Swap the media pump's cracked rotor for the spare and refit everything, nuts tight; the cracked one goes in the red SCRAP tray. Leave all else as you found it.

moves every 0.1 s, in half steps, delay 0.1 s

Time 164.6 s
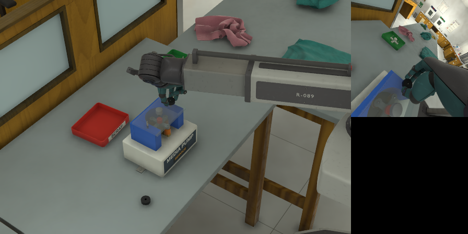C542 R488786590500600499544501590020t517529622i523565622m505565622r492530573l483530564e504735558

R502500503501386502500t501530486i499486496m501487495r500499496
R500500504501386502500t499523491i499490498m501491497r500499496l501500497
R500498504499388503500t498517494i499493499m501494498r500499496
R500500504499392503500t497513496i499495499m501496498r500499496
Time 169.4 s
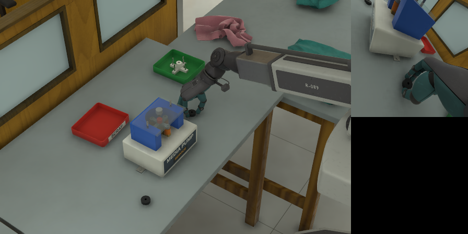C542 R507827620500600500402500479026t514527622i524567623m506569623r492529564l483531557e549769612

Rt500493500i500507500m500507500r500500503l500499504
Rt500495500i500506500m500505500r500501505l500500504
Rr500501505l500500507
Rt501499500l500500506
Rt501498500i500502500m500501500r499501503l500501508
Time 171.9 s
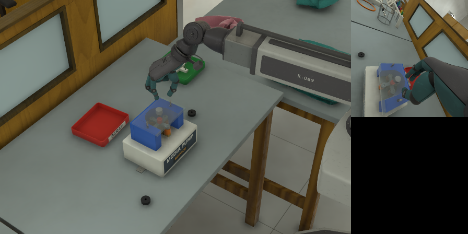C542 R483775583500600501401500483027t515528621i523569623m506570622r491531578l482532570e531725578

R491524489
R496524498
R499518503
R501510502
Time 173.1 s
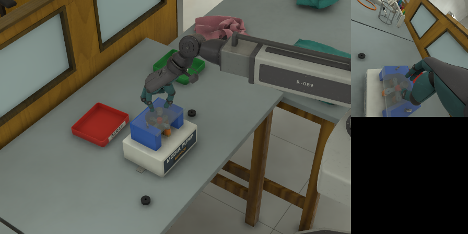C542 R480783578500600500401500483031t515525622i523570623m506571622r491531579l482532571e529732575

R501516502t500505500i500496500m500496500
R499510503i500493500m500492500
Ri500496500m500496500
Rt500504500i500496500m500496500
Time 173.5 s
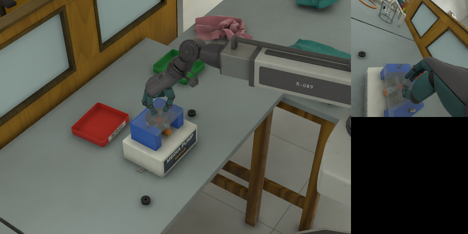C542 R480786578500600500401500483022t515529622i524565623m506565623r491531579l482532571e529735575

Ri500496500m500497501
Rt500504500m500497500
Rt501502499i500499499m500500499r500500499l501500500
Rt501507497i499498499m500498498r500499497l501499497
Rt501510496i499496499m500497498r500499496l502499496
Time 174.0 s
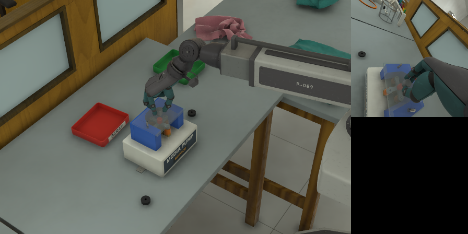C542 R480786578500600500401500483017t515531622i524563623m506563623r491531579l482532571e529735575

R501490502r500499496
R501476502i499494499m500496499r500499496l502499496
R498458501i499493499r500499496l501499496
R497444499t501508498r500499496l501499496
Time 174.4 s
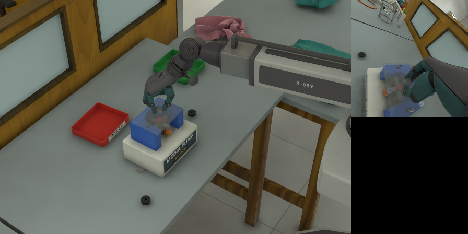C542 R480784578500600500401500483015t515533621i523564623m506563622r492530575l483531566e529733575

R492442491t501509497m500495498r500499496l501499496
R483450480500496500500t501511496i499493498r500499496l501500496
R471470462500492500500t502513496m499495498r500499496
R460490447500490500500r500499496
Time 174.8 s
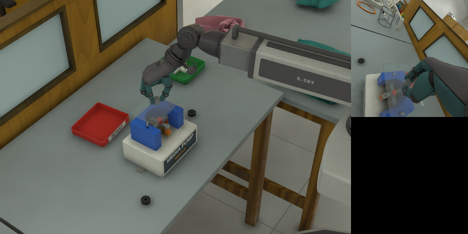C542 R478772575500600500402500482015t515532621i523562623m507562622r492529570l484530561e527723573

R448500431500486500500r500499496l500501498
R441510419498484501500
R436522415498484501500
R438532418500484500500
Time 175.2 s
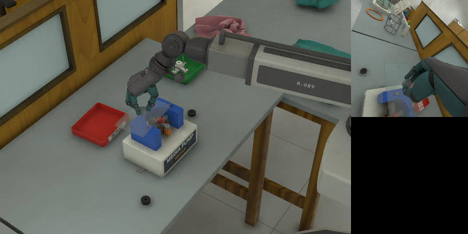C542 R467772560500600501404500472014t515533621i523563623m506562622r492528566l484531557e516723563

R446538427498486501500t501512496i499492498m500494498r500501498
R456538440498490501500
R469534455498492501500
R477528469498494501500
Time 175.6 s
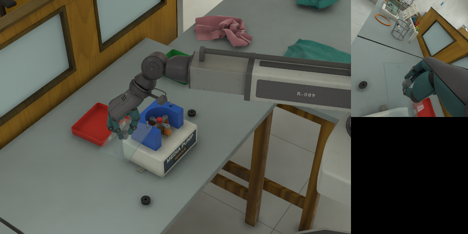C542 R455780543500600501407500462014t515533621i524563623m506562622r492528565l484531557e504730552

R485520479498494501500
R487518482
R482526478500496500500
R476540470500494500500r500501498
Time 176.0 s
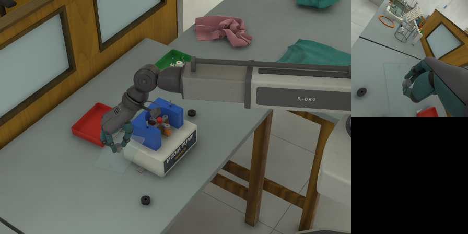C542 R451785537500600500409500458014t515533621i524563623m506562622r492528565l483531557e499735548

R472562463500492500500
R472580463500492500500
R477592469498494501500
R485596479
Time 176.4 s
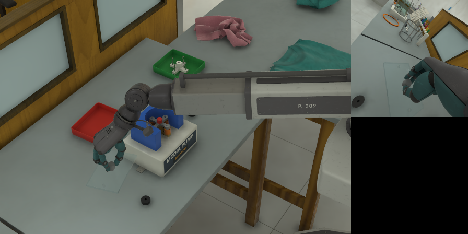C542 R445799529500600500411501453014t515533621i524563623m506562622r493529565l483531557e492746542

R491586489500498500500
R495570496
R499550498
R500534500t500509497i499494499m500496498
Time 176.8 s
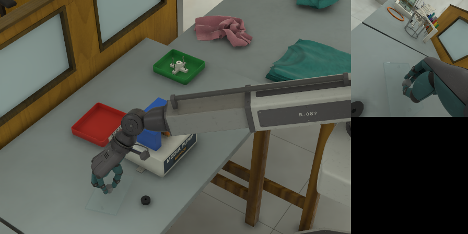C542 R442818525500600500412500452014t515533621i524563623m506562622r493529565l483531557e489763540

R501522502t500503499i500498499m500499499r500500499
R501510502t500499500i500501500m500501500r500500501
Rr499500500
Rt500499500i500501500m500501500r500500499
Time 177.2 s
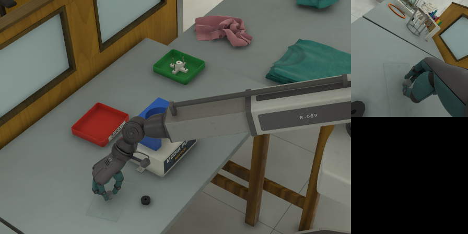C542 R442824525500600500412500452016t515532621i524563623m506562622r493529565l483531557e489767540

Ri500501500m500501500r500500499
Rt500497500i500503500m500503500
R499500503t500493500i500506500m500507500r500500503l500500503
Rr499501505l499500505
Rr499501505l499501510
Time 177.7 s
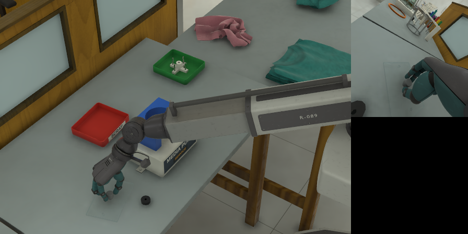C542 R442824525500600500412500452023t514528621i524567623m506566622r493529566l483531557e489768540

Rt501499500m500502500l499501506
Rt501498501i500502501m500503501r500501503
Ri500502501r500501503l500501502
R501494502i500502500l500501503
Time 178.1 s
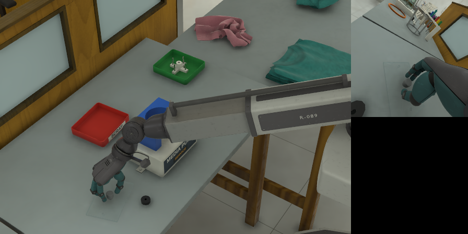C542 R442824525500600500412500452032t515524622i524571623m506571622r492530572l482532565e489768540

R501488502r499501503
R499482503r499501503
R498474501l500500502
R501476502r500500502
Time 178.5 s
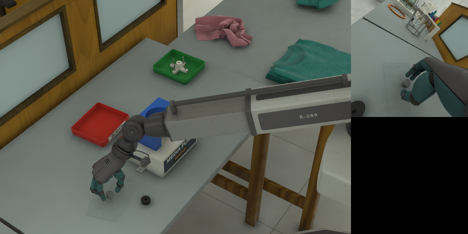C542 R442822525500600500412500452035t515522622i524573623m506573623r491531576l481532567e489766540

R501484502
R499490503l501500501
Rl501500502
hold
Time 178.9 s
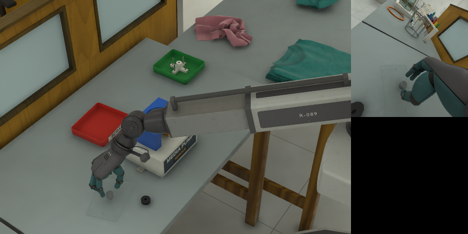C542 R442818525500600500412500452035t515522622i524573623m506573623r491531578l481532569e489762540

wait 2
Rt500495500i499506500m500495498
Rt499485502i496517500m499483491
Rt500474501i496525497m499473481
Rt500473499i495524495m500472473
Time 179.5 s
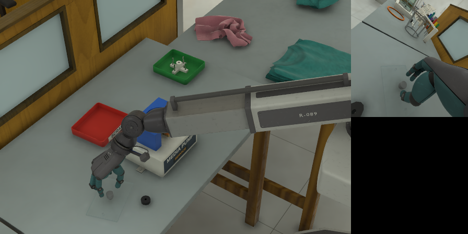C542 R442818525500600500412500452041t515517623i523580623m505566620r491531578l482532570e489762540

Ri495515496m501481474
Rm500491485
Rm501496493
Rm501498496
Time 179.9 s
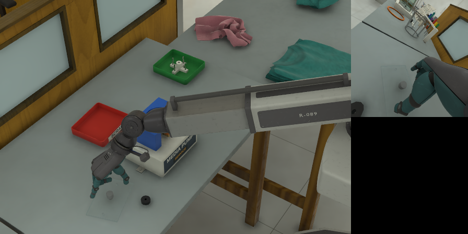C542 R442818525500600500412500452064t515491622i517603619m506538591r491531578l482532570e489762540

R501496502m501499497
R501486502
R502472503
R506456510500504500500
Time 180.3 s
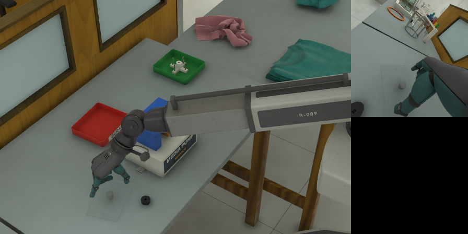C542 R442816525500600500412500452064t515491622i516603619m506536587r491531578l482532570e489761540

R515442521500508500500t500502500i499498501
R528436539500514500500t500506500i499495502
R538434557500522500500t500509500i499492502
R548432569500526500500t500511500i500491503
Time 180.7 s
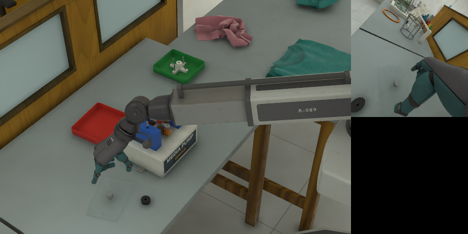C542 R446805530500600500410500457061t515493622i515601619m506536587r491531578l482532570e494751542

R553436575500530500500t500511500i500490502
R557442582500532500500t500511500i500492502
R559448586500534500500t500510500i500492501
R561460589500534500500t500508500i500492501
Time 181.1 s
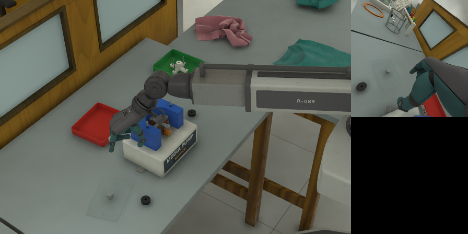C542 R457790546499600500402499479042t515506622i515590622m506536587r491531578l482532570e508739551

R563472593502536499500t500506500i500490501
R561484589501534497500t500505500i500489500
R557492582501532497500t500504500i500489500
R548500569502528499500t500505500
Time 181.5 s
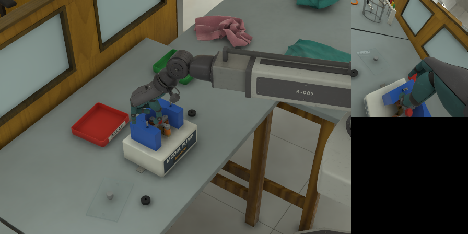C542 R471783565499600500400499505027t515515622i515578623m506536587r491531578l482532570e523733560

R536506553502520499500t500506500i500495500
R523518535500512500500t500507500i500496500
R512528521500508500500t500507500
R503528510t500500499i500495499
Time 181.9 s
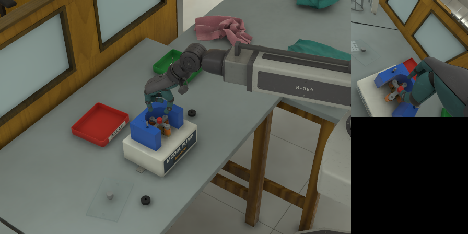C542 R479784576500600500402500520018t515520622i515571623m506536587r491531578l482532570e531734566

R500520504t500500499i500499500
R499512503t500503500
Rt500506499i500497499m500500499r500500499
R501504502t501511498i501490498m500499496r500499496l501500497
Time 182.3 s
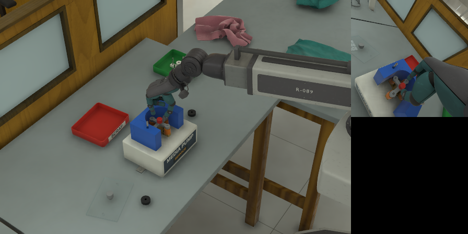C542 R480789578500600500403500523013t515524622i515568623m506536587r491531578l482532570e531738566

R501502502t500501500i500501500m499500500r500500499l500500501
Rm500500501
Rr500500501
R499504503
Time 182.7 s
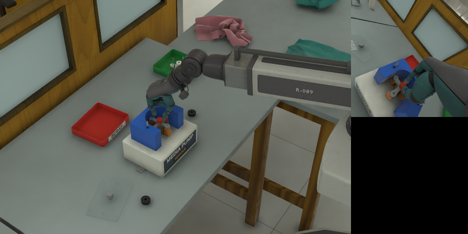C542 R480790578500600500403500523006t515529621i516565622m506536586r491531578l482532570e531738566

R501514502
R501520502
R501522502
R501520502
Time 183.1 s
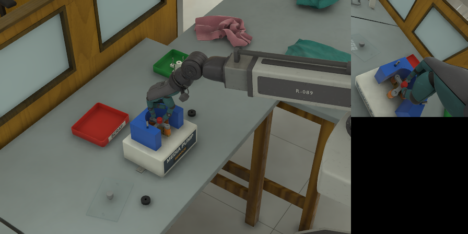C542 R480793578500600500403500523009t515528622i515567623m507536587r491531578l482532571e531740566

R501514502
R499508503
hold
hold
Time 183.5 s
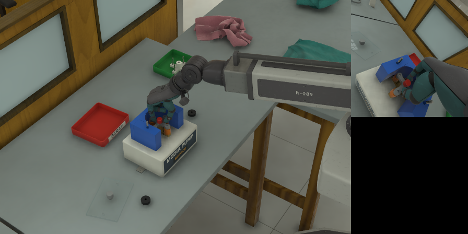C542 R480796578500600500403500523009t515528622i515567623m507536587r491531578l482532571e531743566

Rt500501500i500502500
Rt500504500i500498500
Rt500505500
hold
R501500502t500503500i500496499
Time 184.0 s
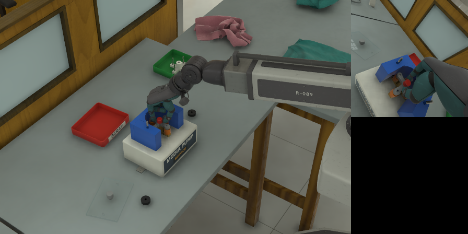C542 R480796578500600500403500523006t515530622i515567623m507536587r491531578l482532571e531743566

Rt500501500i500498500
Rt501514495i502485497m500499498r500499497l501500498
Rt504529486i506469489m500498496r500499496l502499497
Rt507539476i509458478m500498496r500499496l502499496
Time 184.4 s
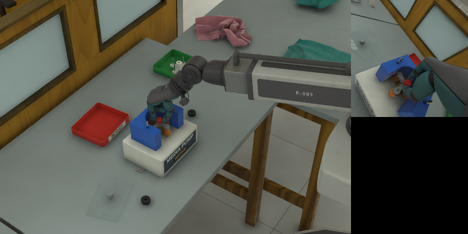C542 R480796578500600500403500523000t515534621i516563622m507536586r491531578l482532570e531743566

Rt505531483i506467485m500498496r500499496l502500496
Rt504525488i505474490m500498496r500499496l502499496
Rt507536478i508462481m500498496r500499496l501499496
Rt508539474i509458476m500499496r500499496l501499496
